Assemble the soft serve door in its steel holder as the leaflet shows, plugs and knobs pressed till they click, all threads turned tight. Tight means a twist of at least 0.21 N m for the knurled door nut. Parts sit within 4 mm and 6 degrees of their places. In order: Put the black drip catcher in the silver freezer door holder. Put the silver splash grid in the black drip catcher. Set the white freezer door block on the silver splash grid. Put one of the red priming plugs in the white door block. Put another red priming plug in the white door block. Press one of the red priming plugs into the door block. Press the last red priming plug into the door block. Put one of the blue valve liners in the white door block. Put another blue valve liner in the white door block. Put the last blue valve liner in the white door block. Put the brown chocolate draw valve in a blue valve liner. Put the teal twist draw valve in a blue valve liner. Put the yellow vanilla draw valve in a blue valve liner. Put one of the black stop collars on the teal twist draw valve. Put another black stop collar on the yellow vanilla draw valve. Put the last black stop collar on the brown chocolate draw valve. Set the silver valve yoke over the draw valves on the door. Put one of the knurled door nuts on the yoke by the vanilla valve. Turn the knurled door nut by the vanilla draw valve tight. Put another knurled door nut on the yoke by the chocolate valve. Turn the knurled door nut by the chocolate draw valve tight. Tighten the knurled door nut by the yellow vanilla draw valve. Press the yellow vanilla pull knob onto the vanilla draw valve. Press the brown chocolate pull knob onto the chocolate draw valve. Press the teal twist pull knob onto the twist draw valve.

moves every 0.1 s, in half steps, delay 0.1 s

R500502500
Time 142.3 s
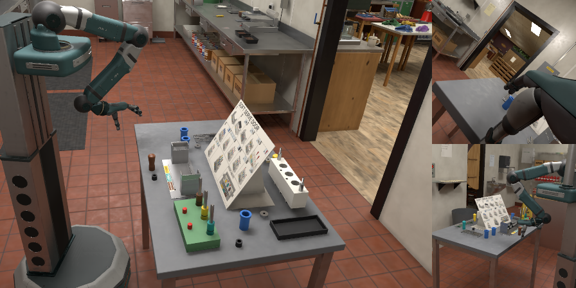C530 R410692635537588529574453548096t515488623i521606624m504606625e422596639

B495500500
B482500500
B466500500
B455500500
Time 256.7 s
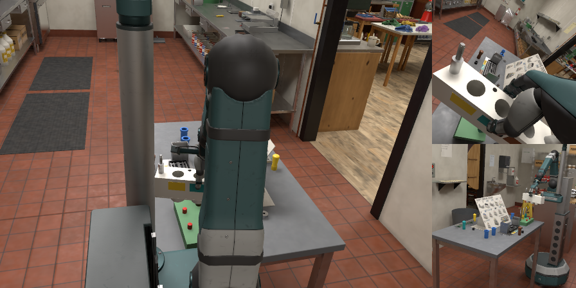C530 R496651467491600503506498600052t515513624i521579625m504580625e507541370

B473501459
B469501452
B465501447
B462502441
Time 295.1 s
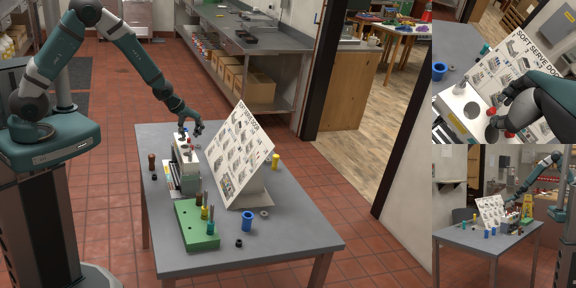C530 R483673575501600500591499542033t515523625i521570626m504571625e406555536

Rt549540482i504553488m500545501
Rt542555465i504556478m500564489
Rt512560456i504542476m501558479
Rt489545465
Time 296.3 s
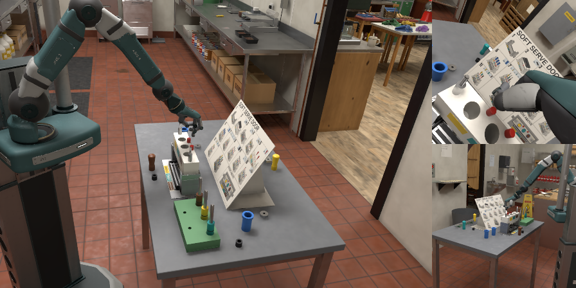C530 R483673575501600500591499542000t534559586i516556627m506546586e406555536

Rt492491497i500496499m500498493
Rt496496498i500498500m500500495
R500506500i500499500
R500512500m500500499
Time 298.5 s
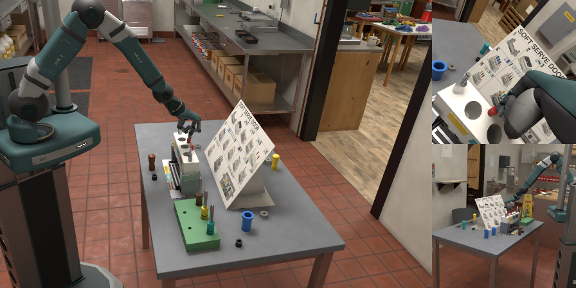C530 R484676576501600501591499541000t521544580i517547624m506544574e408557537

R508474456500508500500
R514478437500514500500i499500500
R517494429499514502500i500497499
R515512446499510502500
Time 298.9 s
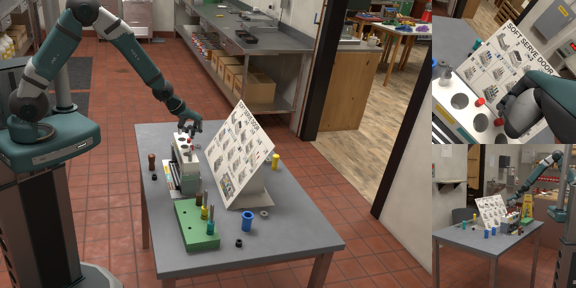C530 R485671566501600500594499535000t521544580i517551625m506544574e405554532

R509522471500506500500
R502524488i500499500
R500520496
R501516498
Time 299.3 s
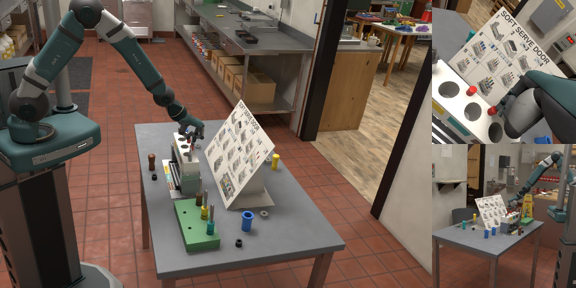C530 R487675561500600500595500531000t521544580i517548625m506544574e407555531

R498516499
R498520499
R496524499i500502501
R496528499
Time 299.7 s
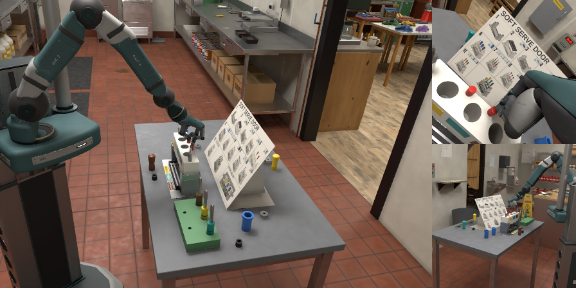C530 R488676561501600501595498531000t521544580i518545624m506544574e408555531

R494530498
R494530498i499504501
Ri499505502
Ri499506502
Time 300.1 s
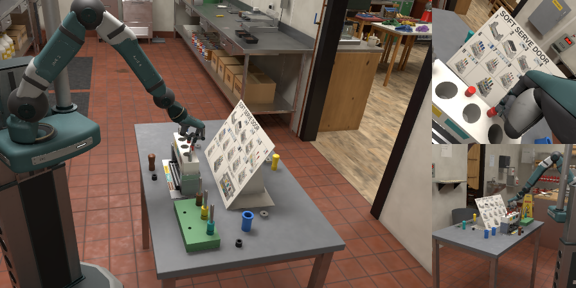C530 R488676561502600501595498531000t521544580i518545623m506544574e409556531

hold
Ri499507502
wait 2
R493516497i498509503
R493496497i498510503
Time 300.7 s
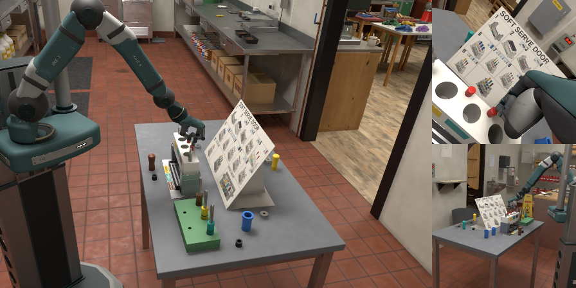C530 R488676561502600501595498531000t521544580i518546623m506544574e409556531

R494464498i498509503
R501428498i500502501
R498426499
R498450499i501493498
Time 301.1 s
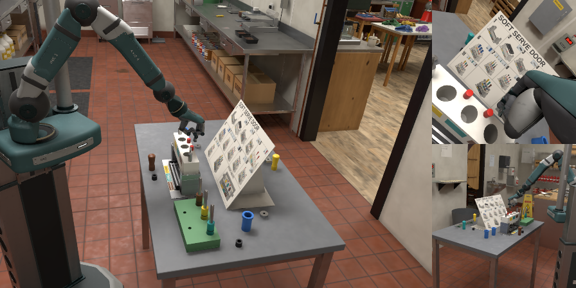C530 R487668561500600500595500531000t521544580i516555627m506544574e403552529

R502476501
hold
hold
R498502499i500499500
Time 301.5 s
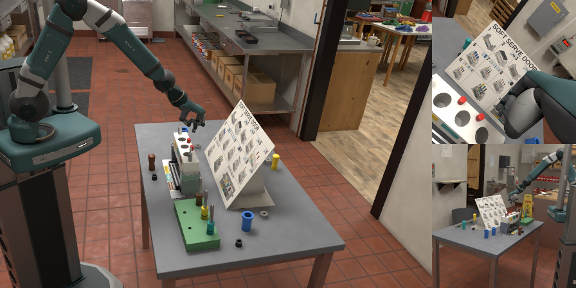C530 R487661561500600500595500532000t521544580i517549625m506544574e399549528

hold
Rt500500504i500504501m500500501
Rt499496522i499521504m499502515
Rt496476541i499538504m498518538
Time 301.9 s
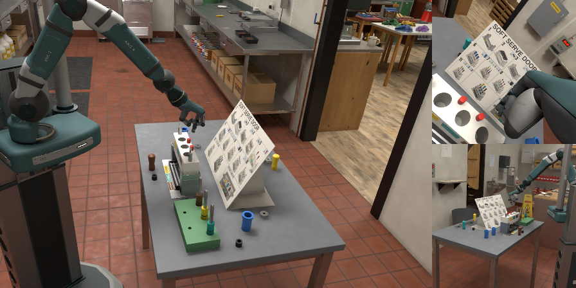C530 R487661561500600500595500532000t521544581i517548625m506543575e399549528

Rt495452537i502548499m498549546
Rt496449519m499557532
Rt498469503i502523495m500537512
Rt499486499i503513497m500520501
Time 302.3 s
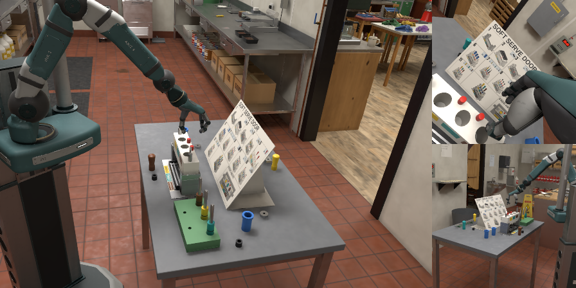C530 R487661561500600500595500532072t516503625i518593628m504586624e399549528

Rt500494499
Rm500506499
Rt500499500
Rt500502501i500497501m500498500
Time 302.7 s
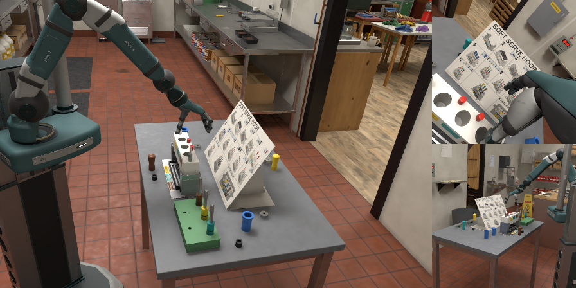C530 R487661561500600500595500532096t516488623i521605624m504606625e399549528

R510502491500502500500t500512501i500485501m500487500
R524504477500506500500
R545508455500512500500t499513500i500490499m500488500
R569510432500516500500t499512500m500489500
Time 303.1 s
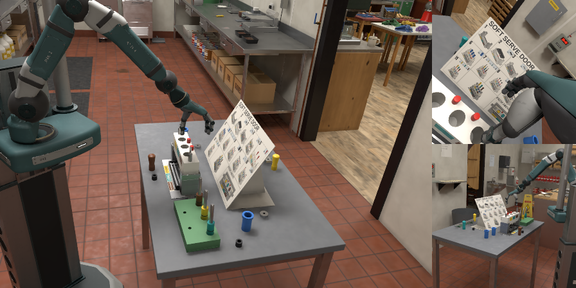C530 R490661558500600500596500529079t516499624i521591626m504594625e400550527

R586510417500520500500t500506500i500495500m500495500
R589512408500520500500t500505500i500495500m500495500
R587514403500520500500t500504500m500499500
R583514397499520497500t500501500m500499500
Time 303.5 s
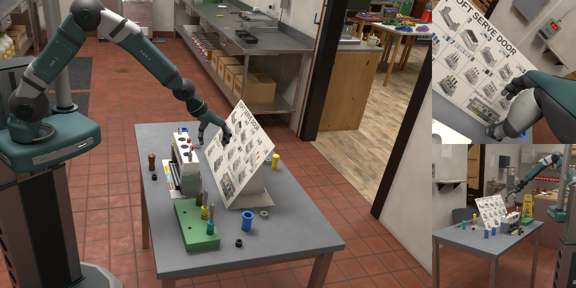C530 R508663541499600500599501515063t515508624i521585625m504586625e410556523

R577516390499520497500t500501500m500499500
R570520386501520498500
R566522384501520498500
R562524384499518497500
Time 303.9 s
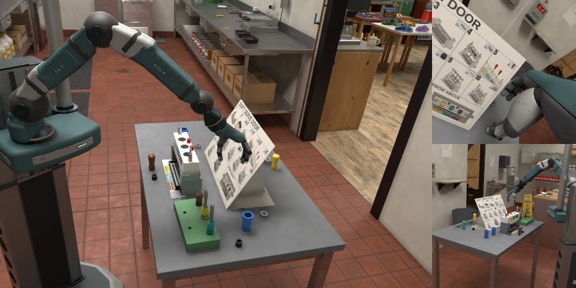C530 R524666520500600500600500500061t515509624i521584625m504585625e421564516

R555540391499516497500
R549562401500514500500
R535580426500510500500
R519586456499506497500
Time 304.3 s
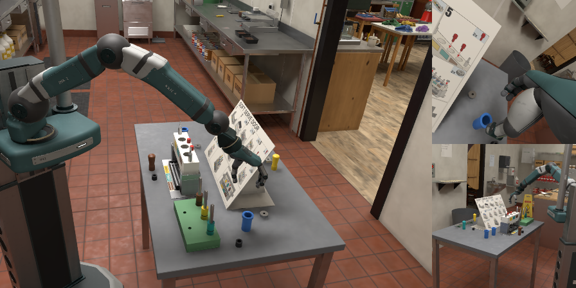C530 R536676499499600500599501488060t515510624i521584625m504585625e431577508

R507570481
R500546494
R499526497
hold
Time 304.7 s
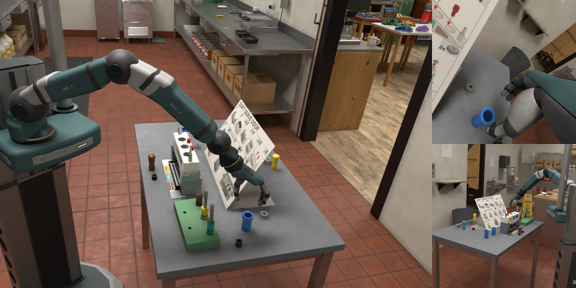C530 R538689495500600500599500487060t515510624i521584625m504585625e437586505

hold
hold
R501520498
R499540497i500499500
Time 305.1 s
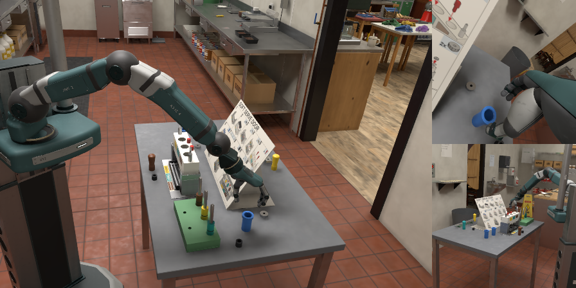C530 R538689495501600500599499487060t515510624i521584625m504585625e437587505

R498554499t500505500i500496500m500498500
R500556500t500504500m500496500
R500546500t500505500i500497500m500498500
R500532500t500501500m500497500
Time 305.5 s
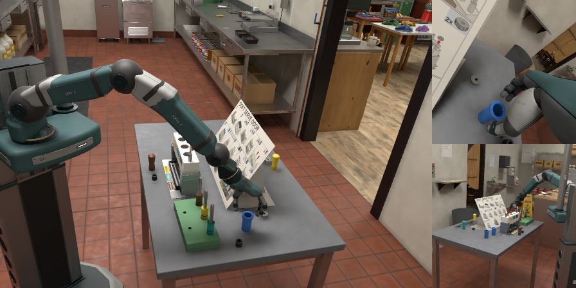C530 R538700495500600500599500487054t515513624i521581625m504582625e439593504

R500516500t500506500i500496500
Rt500499500i501500500
Ri500501500
R498502499t500504500i500495500m500495500
Rt500504500i500495500
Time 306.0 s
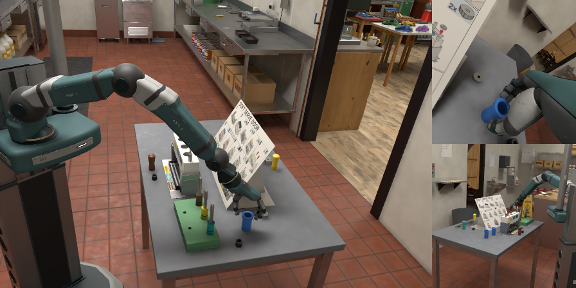C530 R538703495500600500599499487050t515515624i521580625m504580625e441596504

Rt500505500i500495500m500495500
R500502500t500504500i500496500m500495500
Rt500504500i500496500m500495500
Rt500504500i500496500m500495500
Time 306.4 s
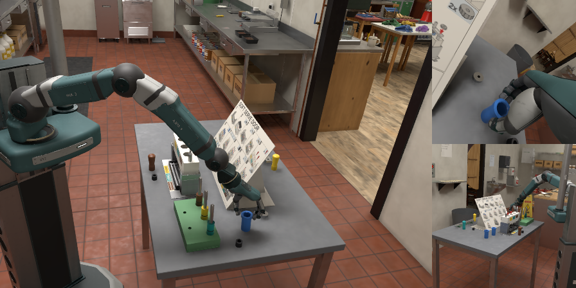C530 R538703495501600500599499487039t515520624i521574625m504574625e440596504

Rt500504500i500496500m500498500
Rt500499500i500496500m500500499
Rt500503499i500499500m500498499
Rt500511498i500496499m500496499
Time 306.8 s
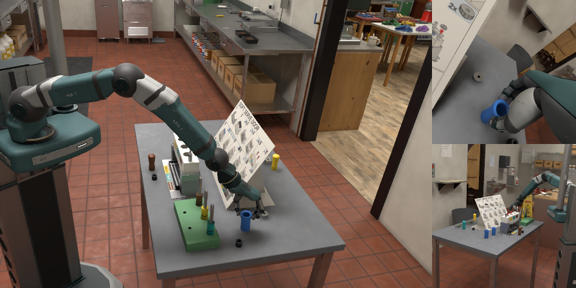C530 R538703495501600500599499487035t515520625i521570625m504572625e441596504

Rt501517496i500493498m500494499
Rt501515497i500492498
Rt501515497i499491498m500493498
hold
